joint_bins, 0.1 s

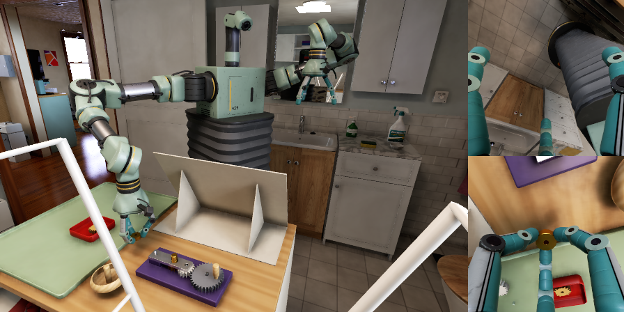R joints 87 94 -116 104 -118 72 -80, 292 -563 54, 1 0 -100, -31 -95 0, 22, tips 0 -19 146, 17 10 146, -16 9 147. L joints 119 36 -85 120 -99 119 -44, 359 134 405, 0 0 -100, 0 -100 0, 142, tips 0 82 147, 71 -41 147, -71 -41 147. Torso joints 476. Base. Camera 942 -725 526, -73 59 -34, 62 78 2

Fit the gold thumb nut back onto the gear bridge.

128 123 132 125 129 132 99 13 128 128 128 128 128 128 128 128 128 128 128 128 128 128 128 128 255 128 128 128 128 128 128 128 128 128 128 128 128 128
